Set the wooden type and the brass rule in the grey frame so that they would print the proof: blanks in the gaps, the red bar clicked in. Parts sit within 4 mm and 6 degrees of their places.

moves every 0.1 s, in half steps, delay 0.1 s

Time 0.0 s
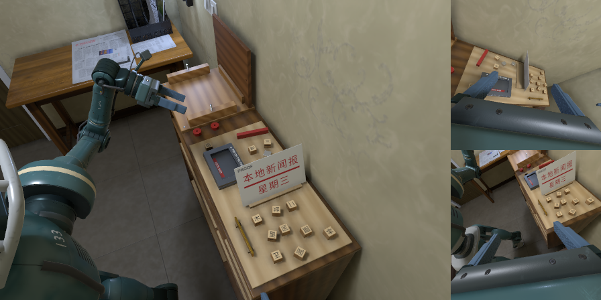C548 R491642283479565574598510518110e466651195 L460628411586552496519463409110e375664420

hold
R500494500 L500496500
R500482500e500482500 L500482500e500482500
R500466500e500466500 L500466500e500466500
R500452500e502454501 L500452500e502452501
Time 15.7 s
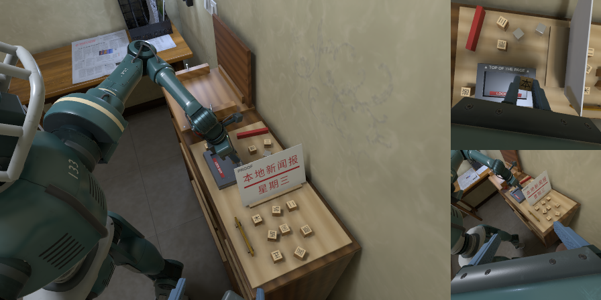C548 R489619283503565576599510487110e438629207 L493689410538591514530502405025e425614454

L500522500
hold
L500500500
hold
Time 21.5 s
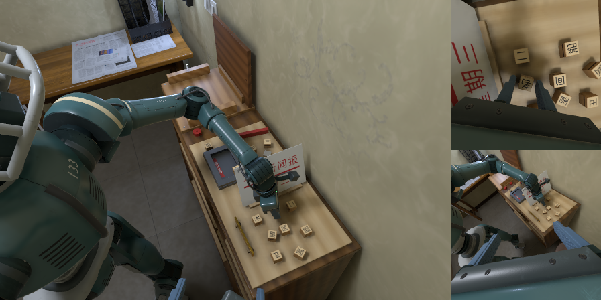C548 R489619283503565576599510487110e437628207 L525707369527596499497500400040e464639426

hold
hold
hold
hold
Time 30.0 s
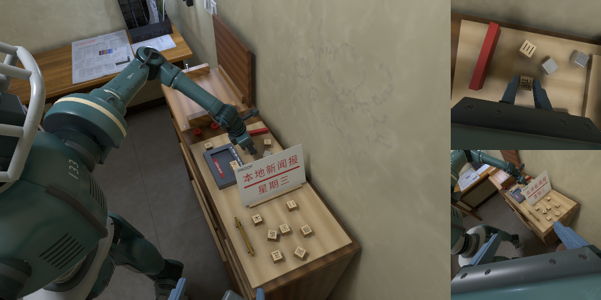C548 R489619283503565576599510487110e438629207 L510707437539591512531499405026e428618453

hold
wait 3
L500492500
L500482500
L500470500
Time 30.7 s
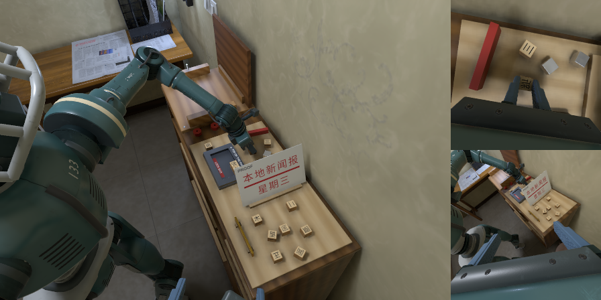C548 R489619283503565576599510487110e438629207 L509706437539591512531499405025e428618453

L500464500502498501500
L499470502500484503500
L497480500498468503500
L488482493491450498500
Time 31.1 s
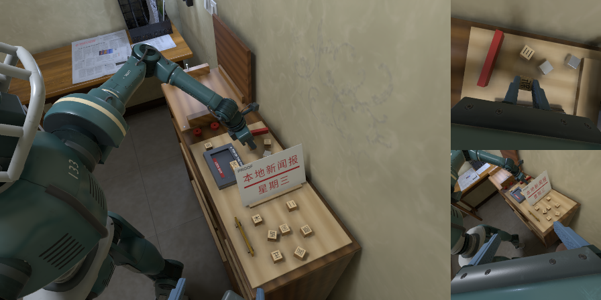C548 R488619283503565576599510487110e438629207 L509700437538592514535499406025e427616453

L477476484488436493500
L470476477481428485500
L469482471475426480500
L466488469473426482500
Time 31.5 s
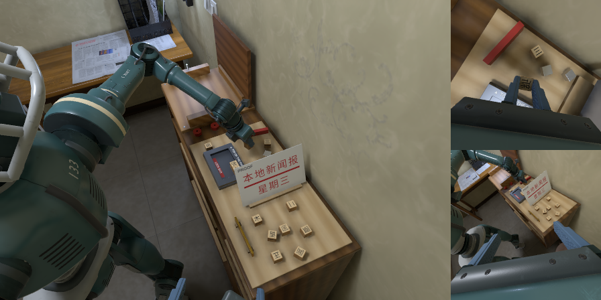C548 R489619283503565576599510487110e438629207 L505696434535591521570489430025e426614454

L463492469473426489500
L459496471479422501500
L455498473487418517500
L454502475500418530500
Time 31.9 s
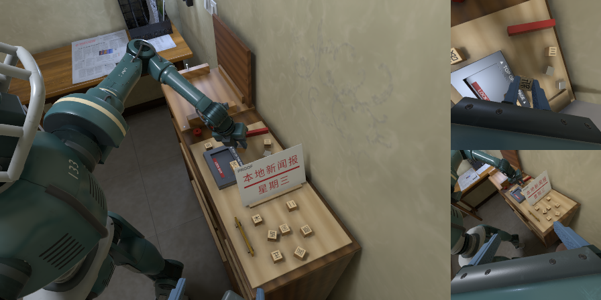C548 R488619283503565576599510487110e438629207 L497694428531593522594474479025e424613454

L456504479510422536500e568550477
L468506486516440535500e569544473
L481506493516460528500
L490504497509480517500
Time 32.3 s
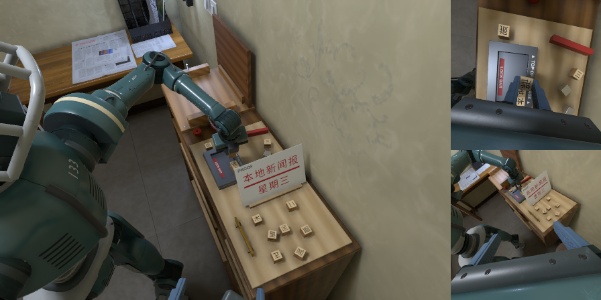C548 R489619283503565576599510487110e438628207 L489694423494594533595495531025e436622450

L496502499
hold
hold
L502508501501500498500
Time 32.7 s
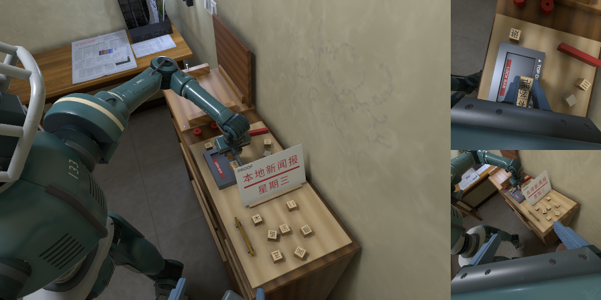C548 R488619283503565576599510487110e438629207 L487695423484592536592501539025e440624448

L500518503
L499528502501502498500
L500532500
L501528498
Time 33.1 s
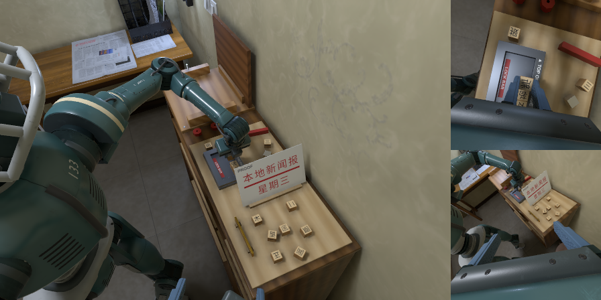C548 R489619283503565576599510487110e438629207 L487698423485592537592500539025e440625448

L502520497
L504512498
L507508498
L507508498
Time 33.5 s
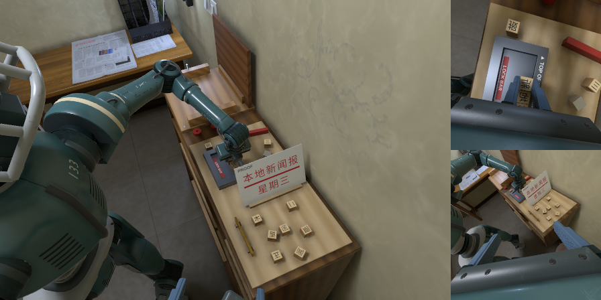C548 R489619283503565576599510487110e438629207 L488703423485592537592499538025e442627447

L504508498
L503506500
hold
hold
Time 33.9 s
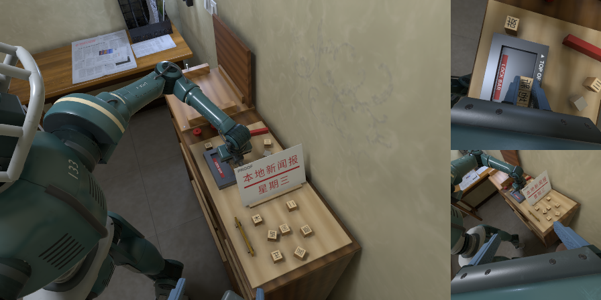C548 R488619283503565576599510487110e438629207 L488704422485592537592499539025e442628446

L502502501500500500510
L502502501500500500505
hold
hold
L498494499
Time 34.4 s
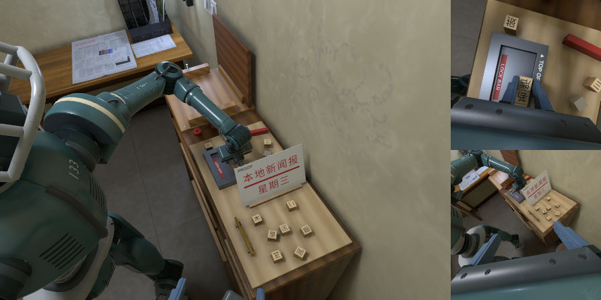C548 R489619283503565576599510487110e438629207 L489704423485591537592500539030e443628446

L500486500
L501468498
L501448498
L505428494495510494510
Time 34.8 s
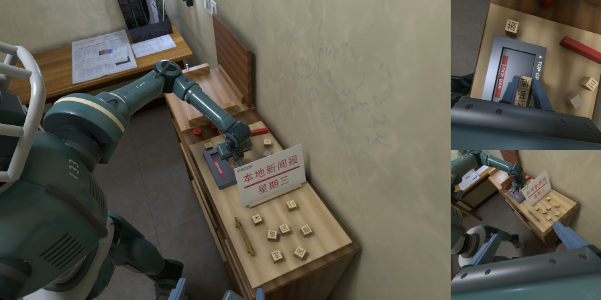C548 R489619283503565576599510487110e438629207 L489700422485592537592499538030e442627446

L513408487485526483500
L526398467478548473500
L538396444476568466500
L552408419483582464500
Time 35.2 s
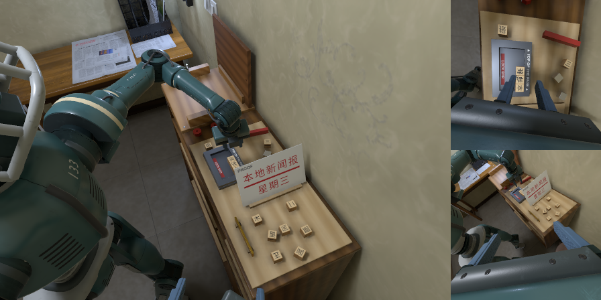C548 R488619283503565576599510487110e438629207 L493680417507596528598489515040e435619451

L560424402491586465500
L566448389501584473500
L563470382509582485500
L563490379515580494500e595536452
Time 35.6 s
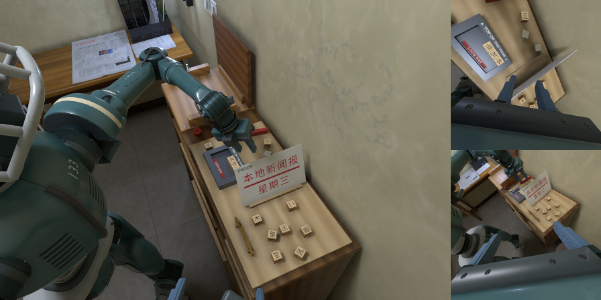C548 R488619283503565576599510487110e438629207 L505666396539592509585468458040e435618451

L562504381517578498500
L559516381520576497500
L556528382522576497500
L555542386524578496500
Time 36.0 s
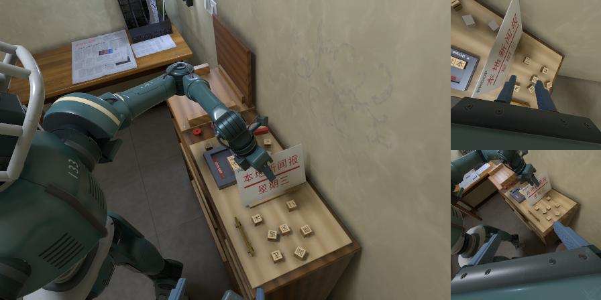C548 R489619283503565576599510487110e437628207 L518667371542591498547476415040e455625439

L553552389522578497500
L549564397521578499500
L546578401520578500500e549518424
L538590415517576498500e535520436
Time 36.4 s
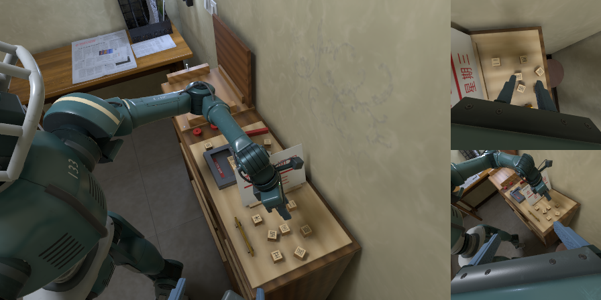C548 R489619283503565576599510487110e437628207 L529679348540591489493491401040e470632422

L529594434510574493500e517532452
L519586456505564491500e502532474
L509564479499546492500e493526492
L502538494498526493500e493516502
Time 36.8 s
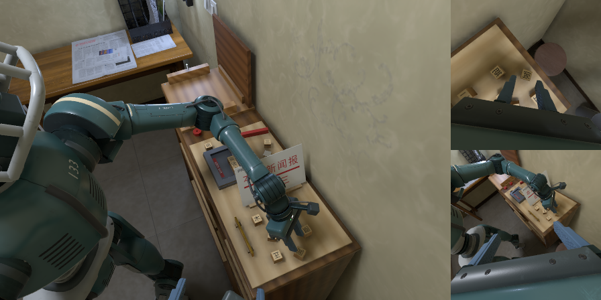C548 R489619283503565576599510487110e438629207 L535696335536591477447500415040e475637410

hold
L500506503
L500500500500500500500
hold
L500500500
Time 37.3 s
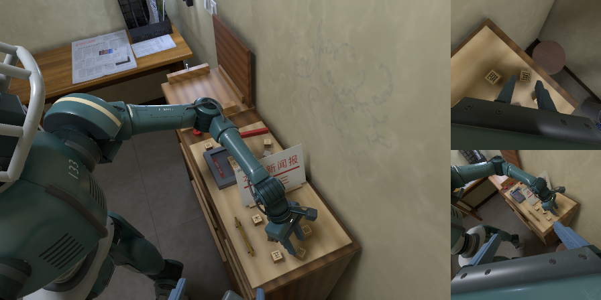C548 R489619283503565576599510487110e438629207 L535700335536590474440501420040e474639411

L503506500
L505514496499498502500
L508522493
L512528491499498502500
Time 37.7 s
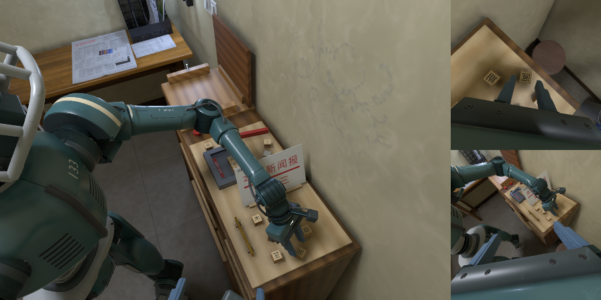C548 R489619283503565576599510487110e438629207 L535702335535590474441500419040e474640410

L513528493
L509522495
L505512496
L501506498
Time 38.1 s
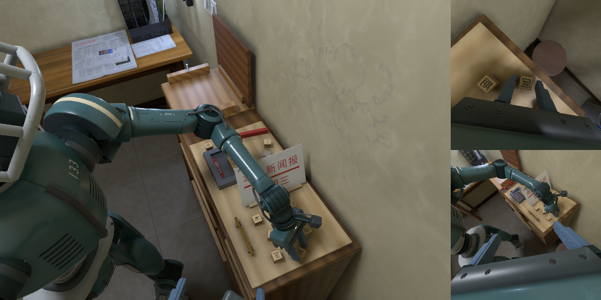C548 R489619283503565576599510487110e438629207 L538707333535590474441499419040e475642407

hold
hold
L500500500500500500460
hold
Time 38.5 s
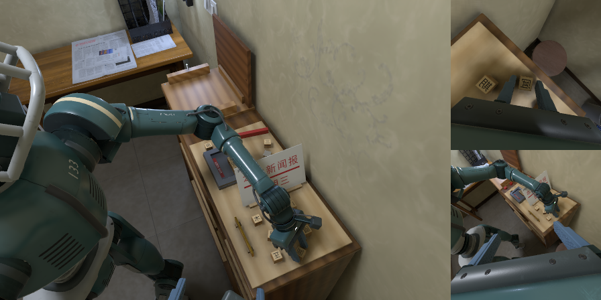C548 R489619283503565576599510487110e438629207 L538707333535590474441499419040e475642406

hold
hold
hold
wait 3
L500490500
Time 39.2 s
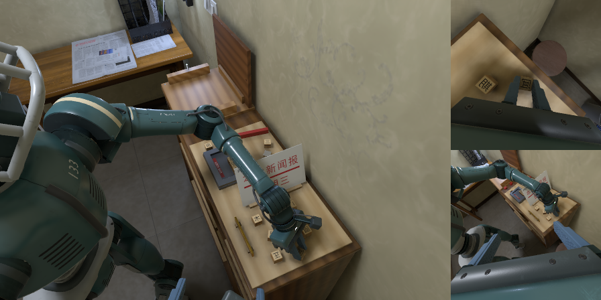C548 R489619283503565576599510487110e438629207 L538707333535590474441499419025e475642406

L500478500
L500456500500498500500
L499438502500496500500
L497414510502486504500
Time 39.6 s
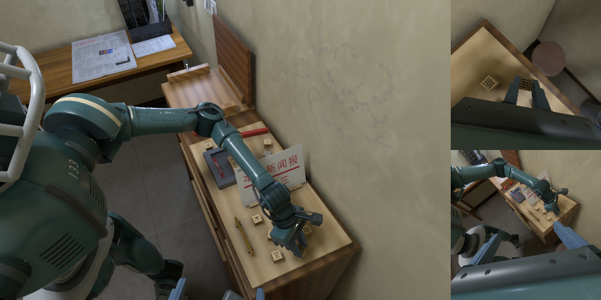C548 R489619283503565576599510487110e438629207 L538701333535590474442499419025e475641407

L492400524502472507500
L483390542499454507500
L471392561495438509500
L463402580491430505500
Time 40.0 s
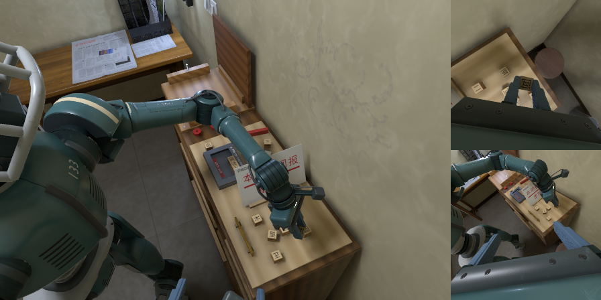C548 R489619283503564576599510487110e438629207 L535680339537591483464497407025e476632412

L456418593487430500500e463466570
L449438605483430499500e448472581
L445452614480430503500e435474584
L441470619482430504500
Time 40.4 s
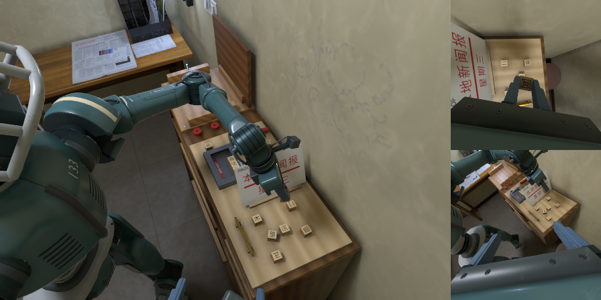C548 R489619283503564576599510487110e437628207 L525663359542590493513486402025e468625426

L439482622484430505500
L436498622482430504500
L436508622482428504500
L436520622483428502500
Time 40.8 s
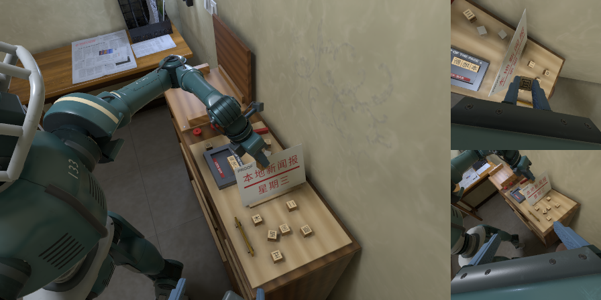C548 R489619283503564576599510487110e437629207 L512660384542591502559475423025e451621443

L438530619486430502500
L439546615488430506500
L438558609490428510500
L441572603498424519500
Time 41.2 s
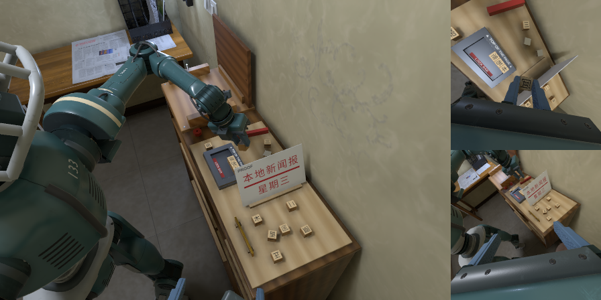C548 R488619283503564576599510487110e437629207 L499668409535593513589471465025e428613453

L443586593506424528500
L452596572516424535500
L462596552523428536500
L475576529525446530500
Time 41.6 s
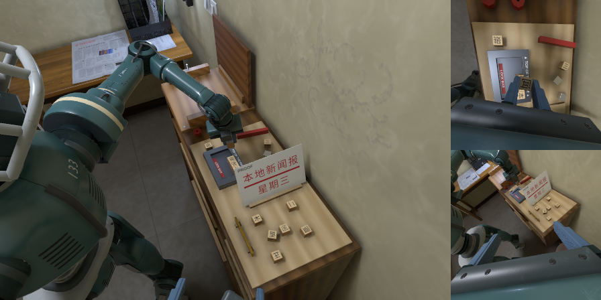C548 R488619283503565576599510487110e437628207 L488686426504595530598490518025e426613454

L486548512521466521500
L493522502511482511500
hold
hold
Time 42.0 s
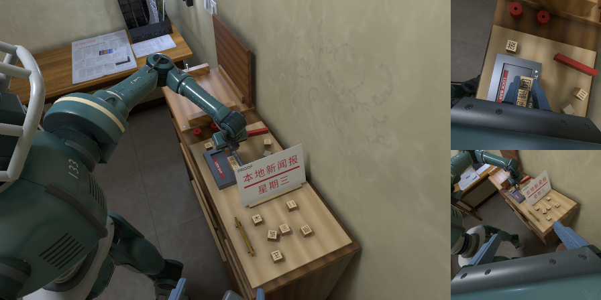C548 R489619283503565576599510487110e437628207 L485695429483590540592500539025e437623450

hold
L501508498
L501518496
L500528497500502500500
L501530498e507502498
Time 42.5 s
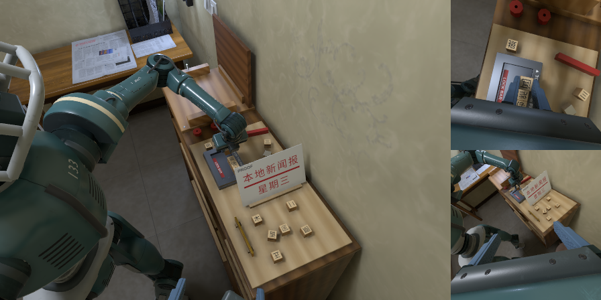C548 R489619283503565576599510487110e437628207 L485697429483590540592500539025e437623449

L503526500
L504518498
L504514498
L507508498
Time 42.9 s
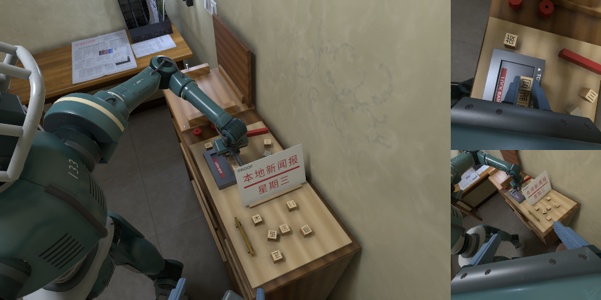C548 R489619283503565576599510487110e437629207 L485702429484590540592500538025e439625448

L507508498
L503508500
L501506498498500499500
hold
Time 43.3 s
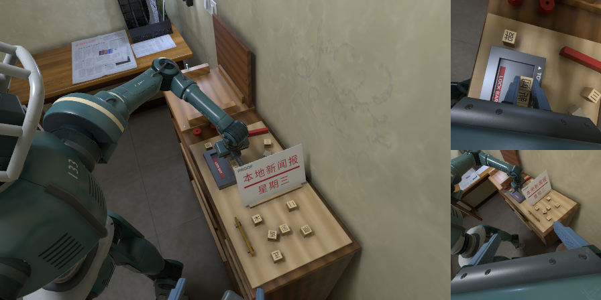C548 R488619283503565576599510487110e438629207 L486704428483590540592500538025e440626448

hold
L501502498498500499510
L503502500498500499505
hold
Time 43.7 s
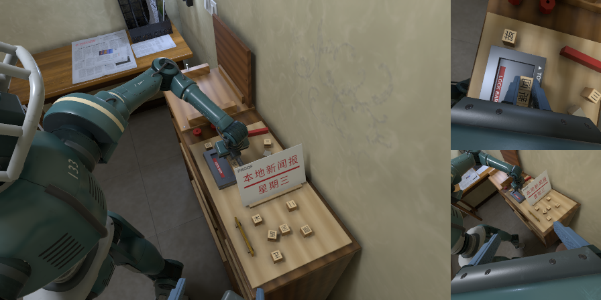C548 R488619283503565576599510487110e438629207 L486704428484590540592499539030e440626448

L500500500
L498496499
L500488500
L500476500
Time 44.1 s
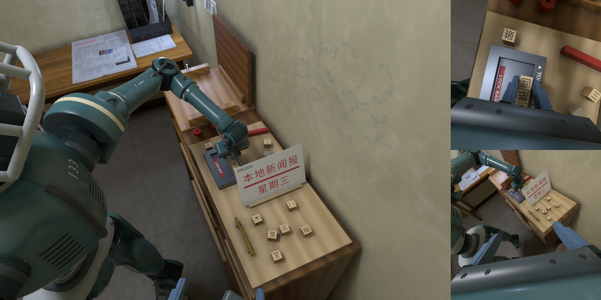C548 R489619283503565576599510487110e437629207 L486704428484590540592499538030e440626448

L499464502
L499464502495510494510
L499474504487526480500
L490486513484546472500
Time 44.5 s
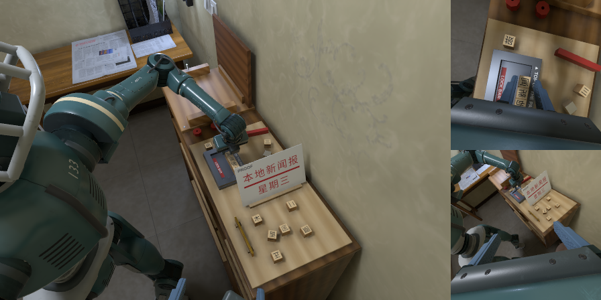C548 R489619283503565576599510487110e437629207 L486697428489592538594497534039e437623449

L477492520484566468500
L466492524492576471500
L459494527503578482500
L456498527514576498500
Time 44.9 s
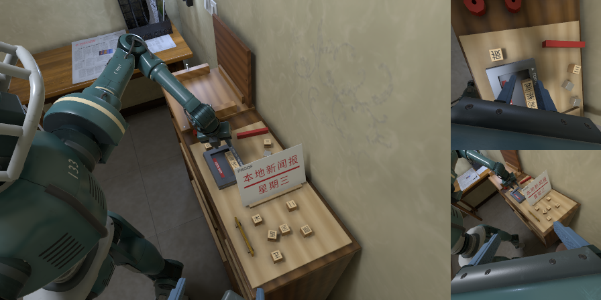C548 R488619283503564576599510487110e438629207 L481695433524593527597478488040e418608455

L452502529521574516500e455460496
L450506529522572524500
L450508529518572526500
L452512529514572521500
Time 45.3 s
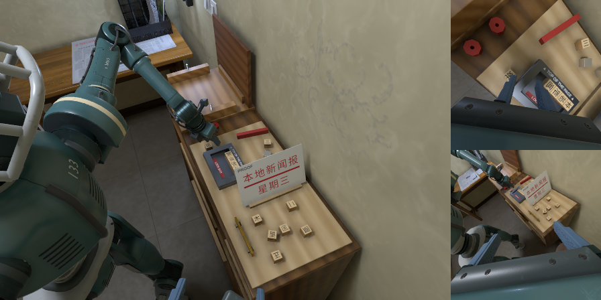C548 R489619283503565576599510487110e437629207 L471696439528593525578493438040e407598454

L459514527508572509500
L468516518503562500500
L483514509499544494500
L493510502496526495500
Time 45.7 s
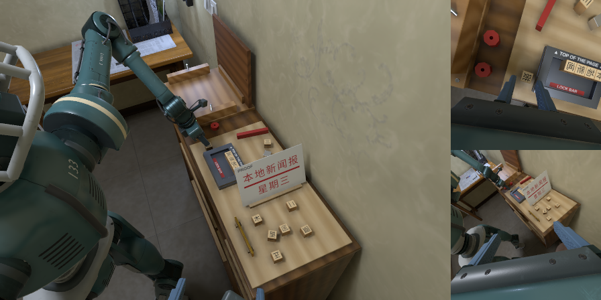C548 R488619283503565576599510487110e438629207 L463699443533593516541501409040e403589452

hold
hold
hold
L504508501501496498500
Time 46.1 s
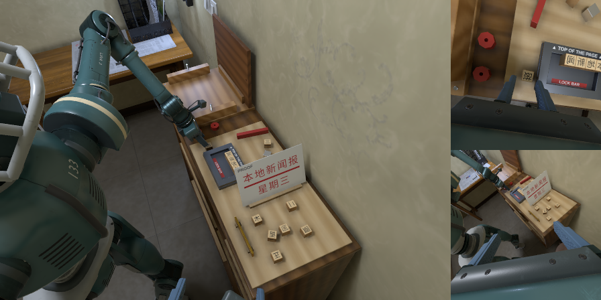C548 R489619283503565576599510487110e437629207 L463700444536592512534499406040e402588451

L509514502503494500500
L510520503
L509520505
L508520503
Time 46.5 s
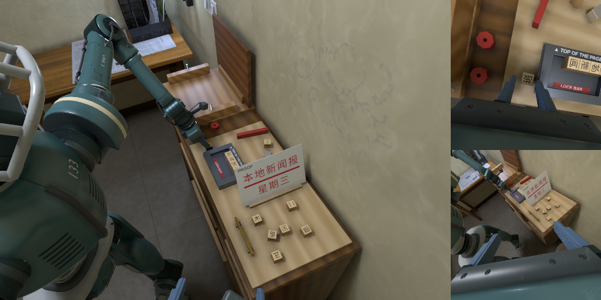C548 R489619283503565576599510487110e437629207 L464703444536592514537500407040e403591452

L506518502
L506516502
L506514502
hold
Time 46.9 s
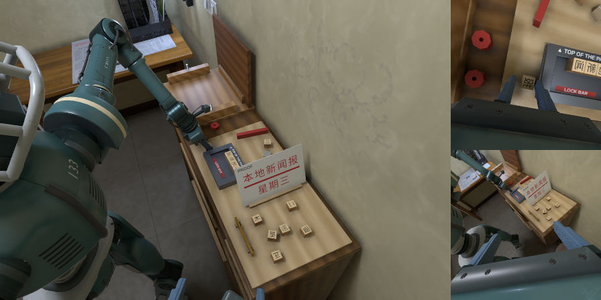C548 R489619283503565576599510487110e437629207 L466706445536592514537500407040e405595453

hold
L500500500
L500500500500500500460
hold
hold
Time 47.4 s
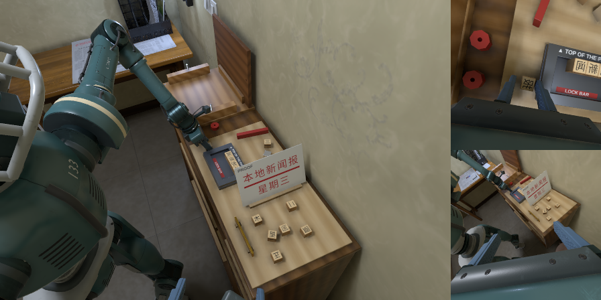C548 R489619283503565576599510487110e437629207 L466707445536592514537500407038e406596454

hold
hold
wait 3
L500492500
L498482499
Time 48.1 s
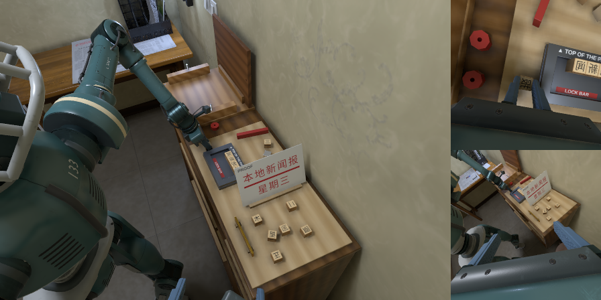C548 R489619283503565576599510487110e437629207 L466707445536592514537500407025e406596454

L498470499
L500464500500496500500
L500470503500484503500
L499482502501468506500
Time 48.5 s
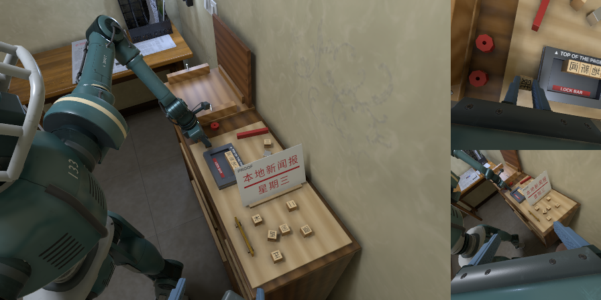C548 R489619283503565576599510487110e437629207 L466702445536592515538500407025e404592453

L510482497500450503500
L523476490498436496500
L534476486493428487500
L539482482487428477500
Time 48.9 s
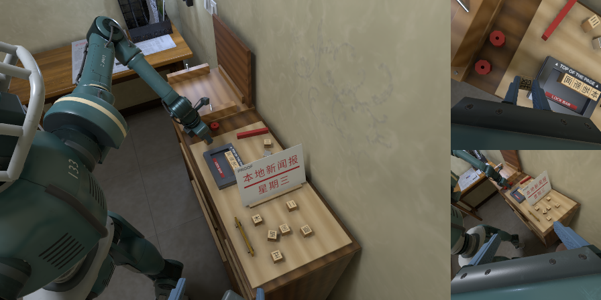C548 R489619283503565576599510487110e437629207 L468697444528593525566500425025e404594453

L541488479481430475500
L540490478477430480500
L537494478479428491500
L534498478485426503500
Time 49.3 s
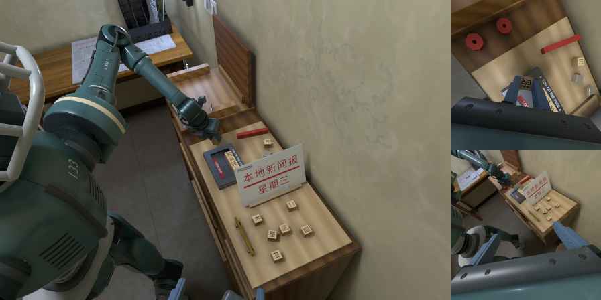C548 R488619283503565576599510487110e437629207 L476694440528592528593481469025e407600455

L527504481494424518500
L522506484501426528500
L511506489508444529500
L503506492510462523500
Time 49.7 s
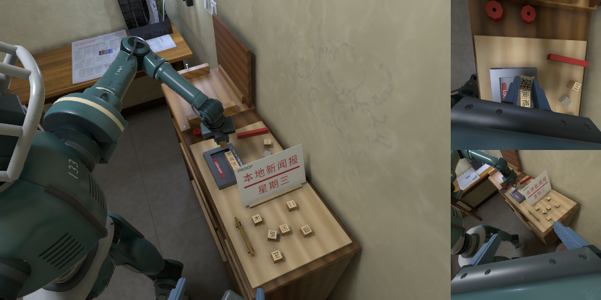C548 R489619283503565576599510487110e437629207 L482694436503595531597490523025e422612454

L498504499507482513500
hold
hold
L500500500500500500500
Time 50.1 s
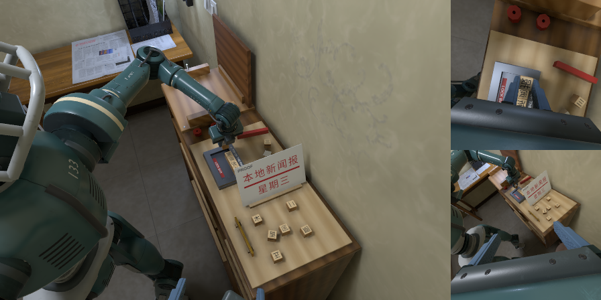C548 R489619283503565576599510487110e437628207 L482695435487593534592499539025e430617452

L500502500
L500508500
L500518500
L500522500
L500522500
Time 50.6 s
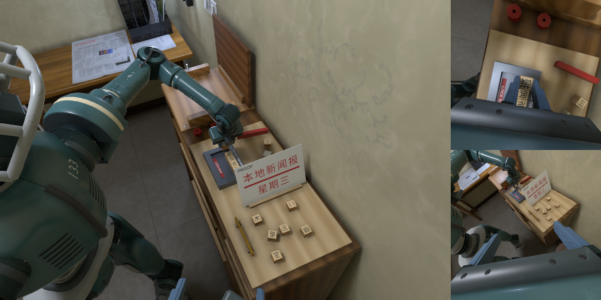C548 R489619283503565576599510487110e437629207 L482697435486593534592499539025e431618452

L500516497
L502508494
L503504492
L504506495
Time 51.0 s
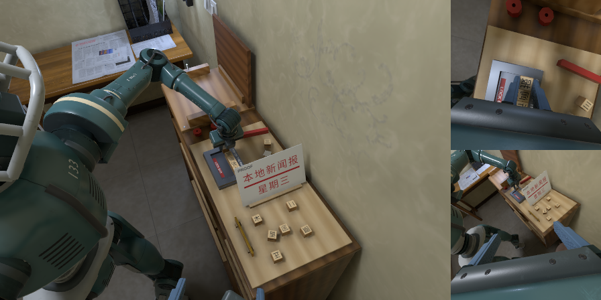C548 R489619283503565576599510487110e437629207 L483700434486593535592499539025e432619452

L501510498
L502514501
L504514501
L506510502
